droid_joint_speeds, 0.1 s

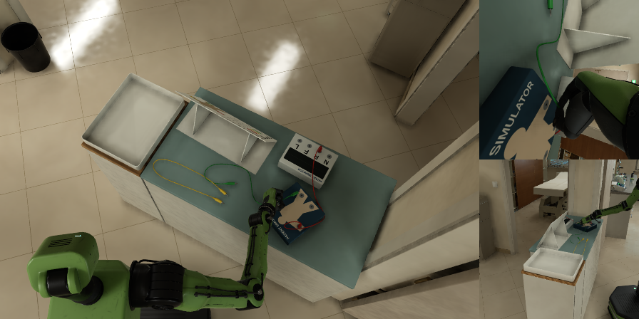R joints -7 42 79 -29 -16, 458 -562 899, 16 -76 -63, 95 29 -11, 0, tips 18 41 106, 19 52 108, 6 45 66, -10 42 59. Torso joints 851. Base. Camera -51 -326 2526, 39 -3 -92, 0 -100 3

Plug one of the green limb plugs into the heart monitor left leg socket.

[-0.06, -0.04, -0.02, 0.05, 0.04, 1.00, 0.000, 0.000, 0.000, 0.000, 0.000, 0.000, 0.000, 0.000, 0.000, 0.000, 0.000, 0.000, 0.000, 0.000, 0.000, 0.00]
